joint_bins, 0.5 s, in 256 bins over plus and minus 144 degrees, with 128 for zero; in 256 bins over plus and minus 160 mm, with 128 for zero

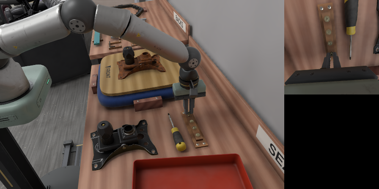R joints 21 68 22 64 -26 53 -83, 695 -109 42, 0 0 -100, -100 4 0, 9. Torso joints 559. Base. Camera 492 -770 624, 4 81 -58, 99 -13 -11

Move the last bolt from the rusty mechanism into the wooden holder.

128 129 128 128 128 128 128 0 128 128 128 128
